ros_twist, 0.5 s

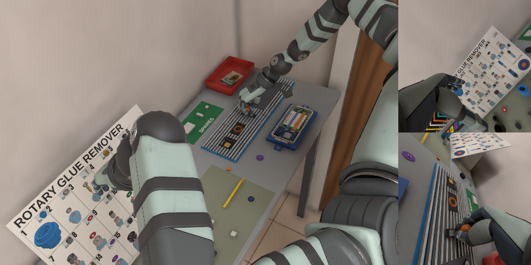R 529 -302 25, 14 1 -99, 66 75 9, 0, tips 13 32 104, 20 44 105, 5 42 105, -8 34 52. L 468 293 331, 0 0 -100, -100 0 0, 81, tips 13 10 103, 18 -89 104, 3 -89 105, -11 -90 102. Base. Camera 90 513 879, 45 -54 -71, -83 -54 -11

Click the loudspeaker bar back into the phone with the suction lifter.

right_twist: {linear: {x: 0.000, y: -0.002, z: -0.009}, angular: {x: 0.00, y: 0.00, z: 0.00}}
right_gripper: {position: 0.000}
right_thumb: {thumb_x: -0.001, thumb_y: -0.003, thumb_z: 0.001}
right_index: {index_x: 0.000, index_y: 0.000, index_z: 0.000}
right_middle: {middle_x: -0.001, middle_y: -0.002, middle_z: -0.001}
right_ring: {ring_x: 0.000, ring_y: 0.002, ring_z: -0.006}
left_twist: {linear: {x: 0.000, y: 0.000, z: 0.000}, angular: {x: 0.00, y: 0.00, z: 0.00}}
left_gripper: {position: 0.081}
left_thumb: {thumb_x: 0.000, thumb_y: 0.000, thumb_z: 0.000}
left_index: {index_x: 0.000, index_y: 0.000, index_z: 0.000}
left_middle: {middle_x: 0.000, middle_y: 0.000, middle_z: 0.000}
left_ring: {ring_x: 0.000, ring_y: 0.000, ring_z: 0.000}
cmd_vel: {linear: {x: 0.000, y: 0.000}, angular: {z: 0.000}}
